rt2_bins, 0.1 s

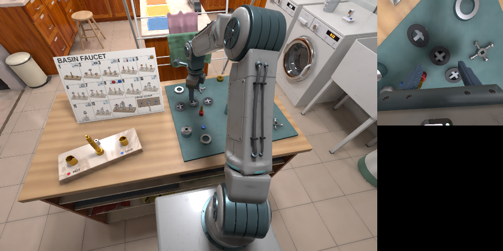R 613 -10 91, 0 0 -100, 86 -51 0, 72. Base. Camera -4 136 682, 58 -11 -80, -19 -98 0

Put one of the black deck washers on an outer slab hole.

0 128 128 121 128 128 128 88 128 128 128
